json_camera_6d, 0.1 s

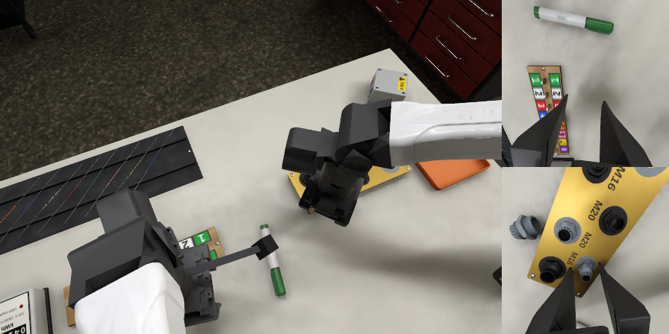R 167 40 625, 3 47 88, 89 39 -23, 39. L -58 188 481, 3 47 88, 20 86 -47, 51. Camera 612, -3 -47 -88
{"right": {"position": [0.167, 0.040, 0.625], "rotation": [0.457, -0.791, 0.406, 0.889, 0.394, -0.235], "gripper": 0.039}, "left": {"position": [-0.058, 0.188, 0.481], "rotation": [0.979, -0.191, 0.065, 0.199, 0.862, -0.466], "gripper": 0.051}}

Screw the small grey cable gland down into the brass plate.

{"right": {"position": [0.167, 0.040, 0.624], "rotation": [0.457, -0.792, 0.406, 0.889, 0.393, -0.234], "gripper": 0.036}, "left": {"position": [-0.058, 0.188, 0.481], "rotation": [0.980, -0.191, 0.064, 0.198, 0.862, -0.466], "gripper": 0.051}}
